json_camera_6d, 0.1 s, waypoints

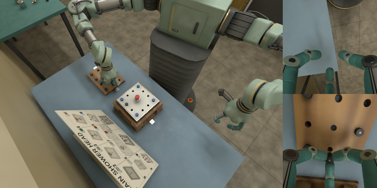R -172 -66 927, 2 48 88, 93 -33 16, 11, tips 0 -14 131, 11 7 131, -11 6 131. L 360 114 672, 1 48 88, 46 -78 42, 39, tips 0 27 146, 24 -14 147, -24 -14 147. Base. Camera 818, -1 -48 -88
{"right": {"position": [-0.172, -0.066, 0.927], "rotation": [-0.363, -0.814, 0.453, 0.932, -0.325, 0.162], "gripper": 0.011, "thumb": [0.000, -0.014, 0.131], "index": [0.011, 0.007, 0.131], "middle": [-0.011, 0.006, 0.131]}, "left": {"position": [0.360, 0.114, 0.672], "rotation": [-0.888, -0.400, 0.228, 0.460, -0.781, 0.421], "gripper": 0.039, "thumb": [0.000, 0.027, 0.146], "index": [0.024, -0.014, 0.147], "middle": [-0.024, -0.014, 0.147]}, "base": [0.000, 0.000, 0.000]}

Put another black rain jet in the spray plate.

{"right": {"position": [-0.163, -0.065, 0.889], "rotation": [-0.351, -0.818, 0.456, 0.936, -0.314, 0.157], "gripper": 0.000, "thumb": [0.000, -0.010, 0.129], "index": [0.005, 0.003, 0.127], "middle": [-0.005, 0.003, 0.127]}, "left": {"position": [0.360, 0.114, 0.672], "rotation": [-0.888, -0.400, 0.227, 0.460, -0.781, 0.422], "gripper": 0.039, "thumb": [0.000, 0.026, 0.146], "index": [0.024, -0.014, 0.147], "middle": [-0.024, -0.015, 0.147]}, "base": [0.000, 0.000, 0.000]}
